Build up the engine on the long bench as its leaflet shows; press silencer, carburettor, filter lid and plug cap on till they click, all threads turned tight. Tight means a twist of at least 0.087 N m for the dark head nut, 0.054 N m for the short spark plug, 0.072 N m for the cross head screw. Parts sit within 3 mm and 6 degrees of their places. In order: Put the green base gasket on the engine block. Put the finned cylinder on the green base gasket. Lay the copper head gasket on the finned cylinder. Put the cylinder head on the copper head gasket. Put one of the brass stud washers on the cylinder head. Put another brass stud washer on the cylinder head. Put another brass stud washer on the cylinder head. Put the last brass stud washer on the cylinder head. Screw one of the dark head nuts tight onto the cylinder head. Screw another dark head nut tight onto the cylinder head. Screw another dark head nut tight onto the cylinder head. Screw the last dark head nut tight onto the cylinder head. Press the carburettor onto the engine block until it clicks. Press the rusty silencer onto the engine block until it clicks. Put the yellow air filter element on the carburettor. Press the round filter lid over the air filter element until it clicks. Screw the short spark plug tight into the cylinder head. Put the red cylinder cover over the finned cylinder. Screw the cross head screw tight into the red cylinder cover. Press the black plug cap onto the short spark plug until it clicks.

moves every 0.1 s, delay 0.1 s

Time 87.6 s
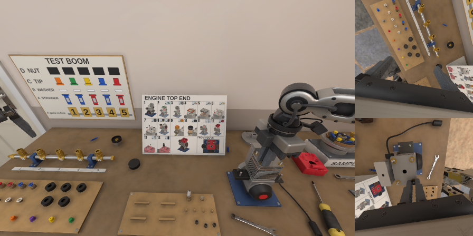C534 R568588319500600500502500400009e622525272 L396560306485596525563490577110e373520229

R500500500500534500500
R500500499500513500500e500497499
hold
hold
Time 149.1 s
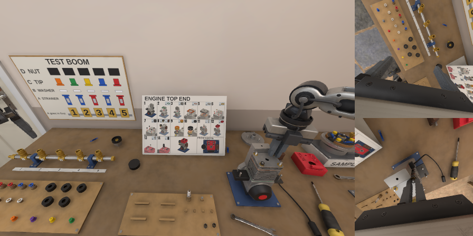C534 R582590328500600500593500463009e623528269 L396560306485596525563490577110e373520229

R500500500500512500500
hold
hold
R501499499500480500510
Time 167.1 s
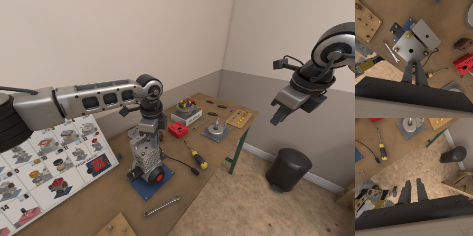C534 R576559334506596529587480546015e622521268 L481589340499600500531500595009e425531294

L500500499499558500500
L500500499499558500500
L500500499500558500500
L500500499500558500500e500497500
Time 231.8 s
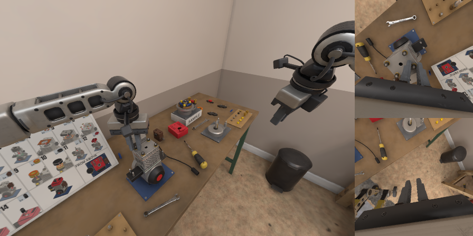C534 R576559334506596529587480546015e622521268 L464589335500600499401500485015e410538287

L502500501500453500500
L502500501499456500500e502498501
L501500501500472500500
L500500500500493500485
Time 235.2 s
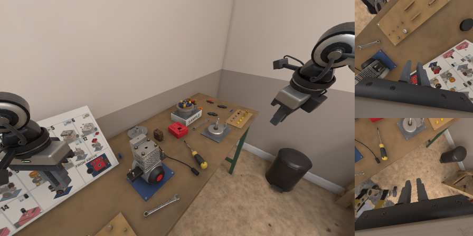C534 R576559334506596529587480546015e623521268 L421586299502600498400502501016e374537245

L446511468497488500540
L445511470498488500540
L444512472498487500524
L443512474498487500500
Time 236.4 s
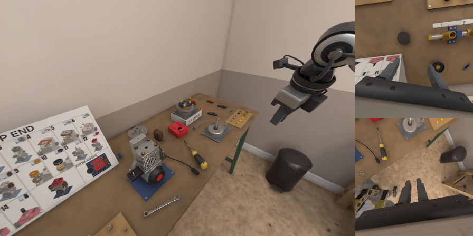C534 R576559334506595529587480546015e622521268 L348604266507599491413501451072e372534206

L448526489499495501500
L456527492499497501500
L471524495
L486518498
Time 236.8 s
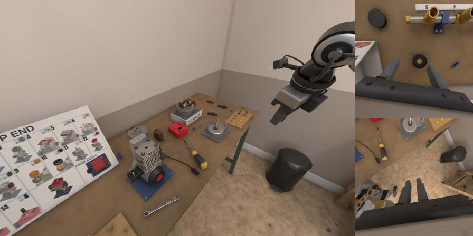C534 R576559334506595529587480546015e623521268 L325614260507599490417501444072e371538219

L496510500
hold
hold
hold
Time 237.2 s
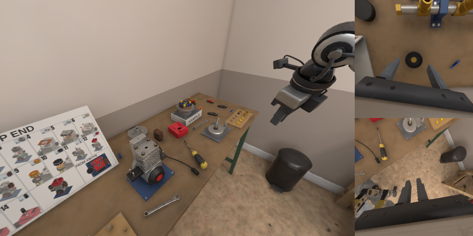C534 R576559334506596529587480546015e622521268 L322619260507599490417500444072e371540223

L500505500
L501510499
L502517499
L501521498
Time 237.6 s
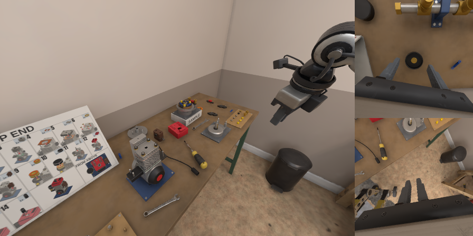C534 R576559334506596529587480546015e622521268 L322621260507599490417500444072e371541224

L501517498
L501509499
L500503500501499500500
hold
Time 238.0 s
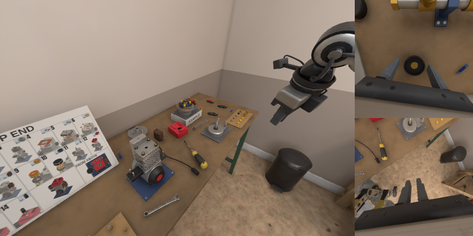C534 R576559334506596529587480546015e622521268 L322628259507599490417500444072e371543226

L500500500500500500500
L500500500500500500469
L500500500500500500500
hold
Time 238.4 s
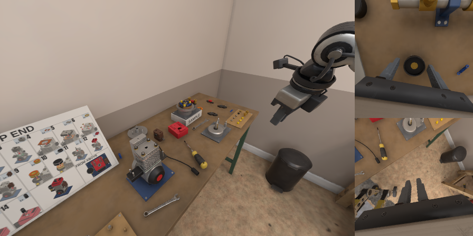C534 R576559334506596529587480546015e622521268 L322628259507599491418500443061e371544226

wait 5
L500500499
hold
hold
hold
L500495500
L502488500
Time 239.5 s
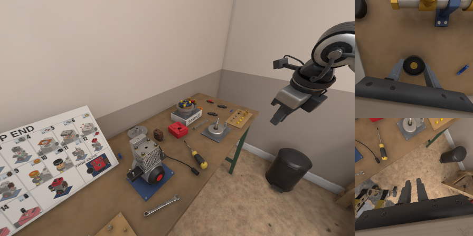C534 R576559334506596529587480546015e622521268 L322628259507599491418500443051e371543225

L510478501
L520470502500502500500
L534468504501512499500
L545471506503523497500
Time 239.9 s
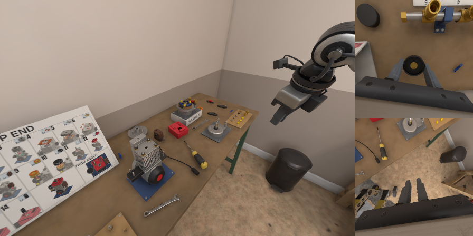C534 R576559334506596529587480546015e622521268 L328618259506599490416500446051e371538218

L551474507504532496500
Re500499500 L554477508504539496500e506494472
L555480510505544496500
L555482512506548496500
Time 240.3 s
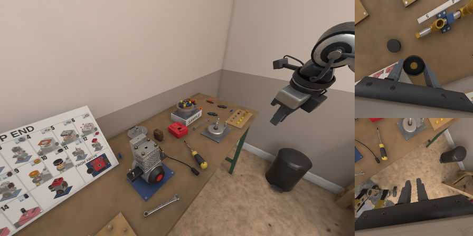C534 R576559334506596529587480546015e622521268 L350608263506600493400505494051e373533203

L553483512505550497500
L552484513505551497500
L550487515505552497500
L548488516505552498500
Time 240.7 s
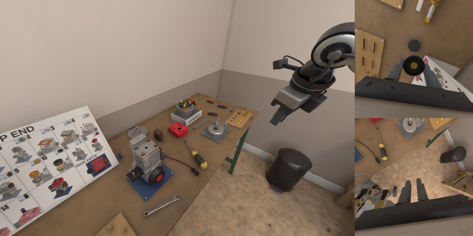C534 R576559334506596529587480546015e622521268 L373600268506600497423506564051e375532199

L547489517505552498500
L546489518506552499500
L544490519506551499500
L543490520505551500500
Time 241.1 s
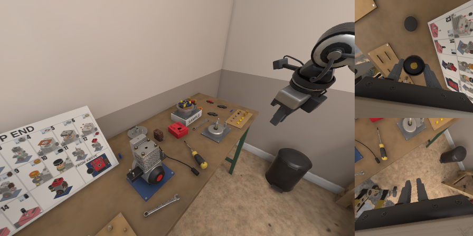C534 R576559334506596529587480546015e623521268 L393596275506600501491500600051e373533204

L543491522505551501500
L544492524505551501500
L544492525505551502500e498506547
L544492528506551502500e502503551
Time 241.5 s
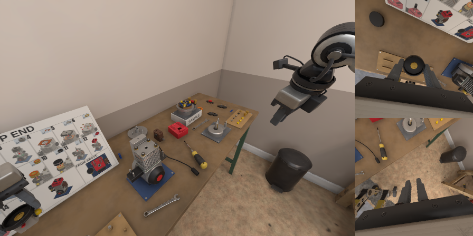C534 R576559334506595529587480546015e622521268 L412592285506600504563494577051e371536219

L545493530506550502500
L546494532505550503500
L545495535505548504500
L545496536505544503500
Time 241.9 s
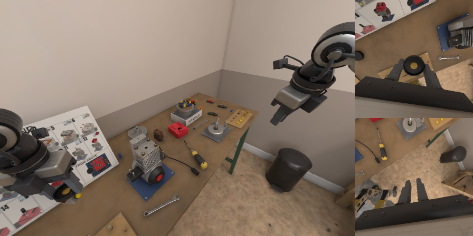C534 R576559334506595529587480546015e623521268 L432589299505600507599494512051e374538243

L544499537505539503500e527500552
L543502538504534503500e531499549
L540507536503524502500
L534511531502513501500
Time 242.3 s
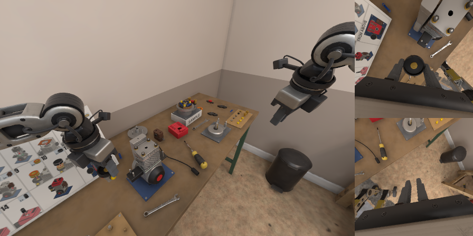C534 R576559334506595529587480546015e622521268 L450589315505599510591499457051e386538267

L521514520501505500500
L510513510501501500500
L502508503
L500503501
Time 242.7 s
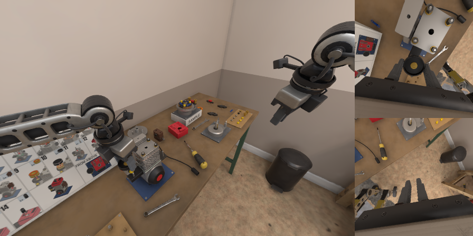C534 R576559334506595529586480546015e622521268 L459595322505599511587501450051e395541277

hold
hold
L501503502
L502507504
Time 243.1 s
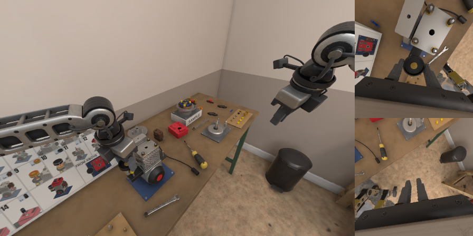C534 R576559334506596529587480546015e622521268 L459595323505599511587501451051e395541277

L503509504
L502510503
L501511501
L500512500
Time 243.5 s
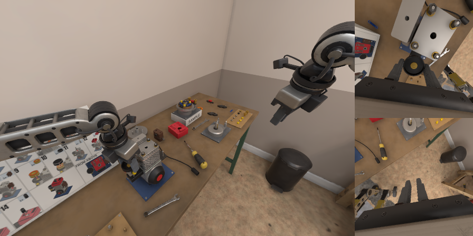C534 R576559334506596529587480546015e622521268 L460599324505599511587501451051e397543278

L500510500
L500507500
L500503500
L500501500
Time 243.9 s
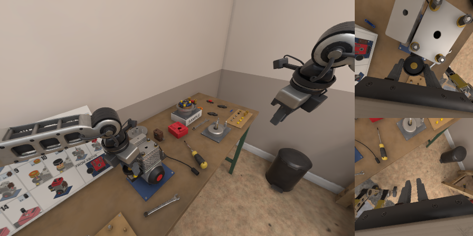C534 R576559334506595529587480546015e622521268 L460603324505599511587501451051e397545278

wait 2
L500503500
L500506500
L500509500
L500511500
L500514500
L499515499
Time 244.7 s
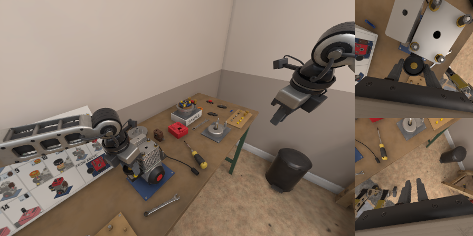C534 R576559334506595529587480546015e622521269 L460603325505599512587501451051e397545278

L500515500
hold
hold
hold
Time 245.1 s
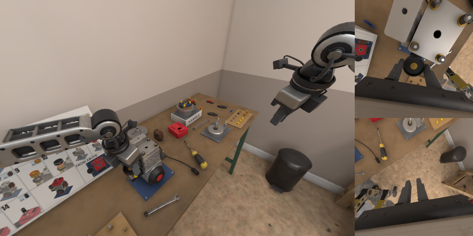C534 R576559334506595529587480546015e622521269 L460604325506599512587501450051e397546278

L499506500
L499499500
L500498500
L500498500500500500511
L500498500500500500500
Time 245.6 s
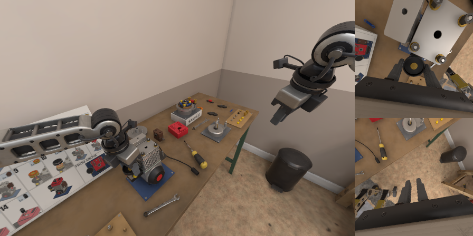C534 R576559334506596529587480546015e622521268 L460604324505599511587501451051e397545278

hold
hold
hold
hold
L500495499
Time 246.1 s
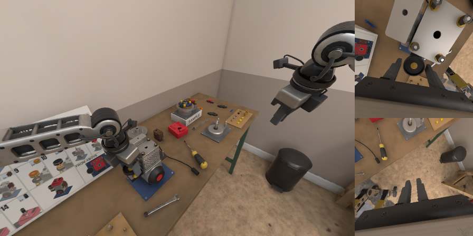C534 R576559334506595529587480546015e622521268 L460603324505599511587501450062e397545278

L498489498
L493479496500499500500
L486471494500497501500
L473465491501489501500
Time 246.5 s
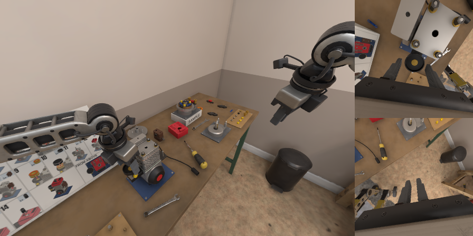C534 R576559334506596529587480546015e622521268 L458598323505599511587501451062e396543277

L459464487502481501500
L450465485503475501500
L447468485504471502500
L446470485505468502500
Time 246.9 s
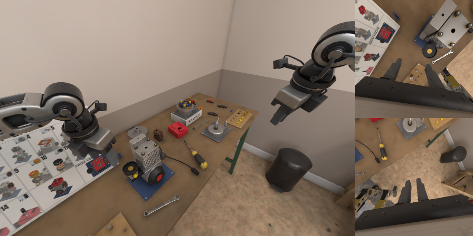C534 R576559334506596529587480546015e623521268 L442583318501599515597503474062e385536266

L445471485506467501500
L444473485507469500500
L444474486507472500500e485491457
L448476487505477499500
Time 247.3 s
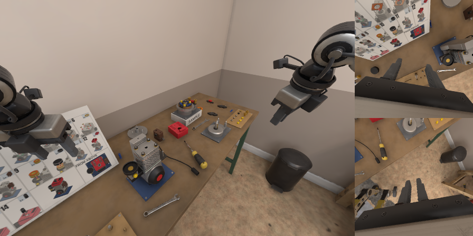C534 R576559334506596529587480546015e622521268 L419570312491597522597504522062e376532248

L453478489504484499500
L466485492502491500500
L479490495501497501500
L490495498
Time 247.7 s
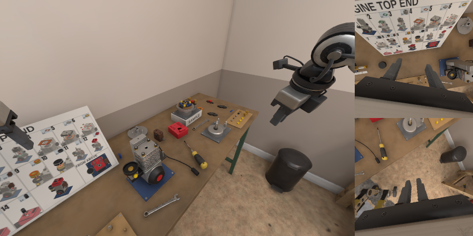C534 R576559334506595529587480546015e623521268 L399561307486596525589501546062e372531234

L497499500
hold
hold
hold
B500500503
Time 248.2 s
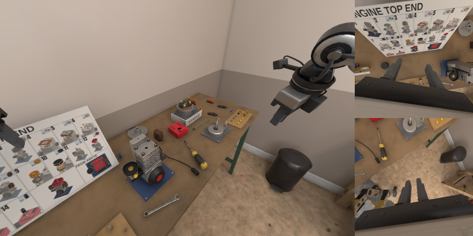C534 R576559334506596529587480546015e622521268 L397560306485595526589501546062e372531232

B500500508
B499500515
B499500521
R499500500 B499500527
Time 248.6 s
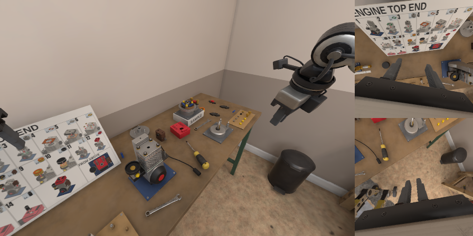C534 R576559334506596529587480546015e622521268 L397560306485595526589502546062e372531232

L499500500 B498500532
L499500500 B498500537
B498500543
B498500548
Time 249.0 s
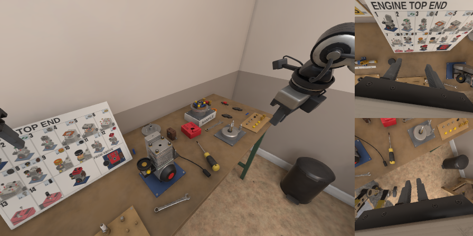C534 R576559334506596529587480546015e622521269 L396560306485595526589502546062e372531232

L500500500 B498500553
L500500499 B497500557
B497500562
R499500500 B497500566
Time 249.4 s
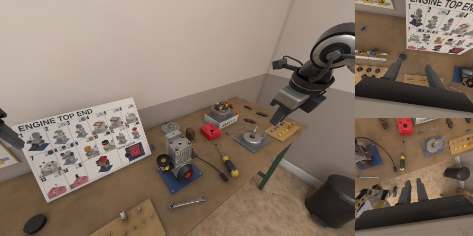C534 R576559334506596529587480546015e622521268 L396560306485595526589502546062e372531232

B497499570
B496499573
B496500576
L499500499 B496500578
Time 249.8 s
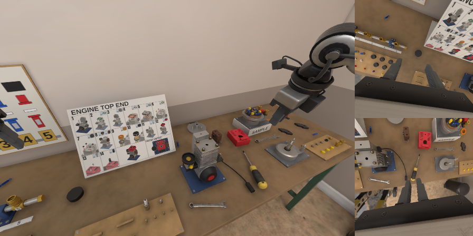C534 R575560335506596529587480546015e622521269 L396560306485595526589501546062e372531232

B497500581
B496500583
B496500584
B496499585
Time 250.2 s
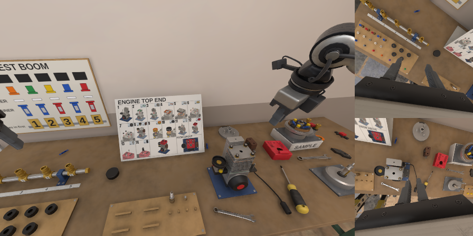C534 R575560335506596529587480546015e622521269 L396560306485595526589501546062e371531232

B496499585
R500500501 B496500585
B496500585
B496500585
